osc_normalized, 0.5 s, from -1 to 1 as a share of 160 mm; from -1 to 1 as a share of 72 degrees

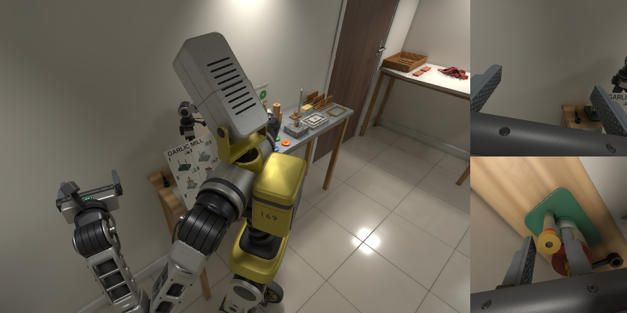R 487 -362 135, 0 0 -100, -59 81 0, 34. L 396 219 439, 79 -62 -7, -62 -78 -8, 110. Base. Camera -168 489 898, 33 -70 -63, -91 -41 -3

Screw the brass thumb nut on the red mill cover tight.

[0.003, 0.003, 0.000, -0.003, -0.005, 0.702, 0.39, 0.000, 0.000, 0.000, 0.000, 0.000, 0.000, -1.00, 0.000, 0.000, 0.000]
